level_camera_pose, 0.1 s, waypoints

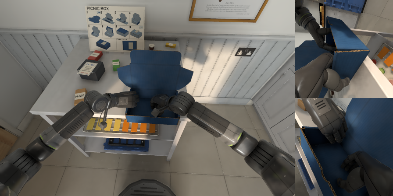R 45 597 401, -12 99 4, -46 -9 88, 29, tips 15 24 123, 21 69 125, 4 69 125, -12 69 122, -27 72 109. L -89 581 446, 2 74 67, -100 0 3, 15, tips 15 -32 124, 21 -62 125, 4 -62 125, -13 -62 122, -28 -64 109. Base. Head 3 51. Camera 1476, 0 78 63, 100 0 0
R511649350488599504454491588029t500500500i500500500m500500500r500500500l500500500 L478645362502574567400500503015t500500500i500500500m500500500r500500500l500500500 B500500500 E500500

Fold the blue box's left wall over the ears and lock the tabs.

R512652350489599505453490588032t499497502 L478645362503563577400501503016i500499500m500499500 E497499
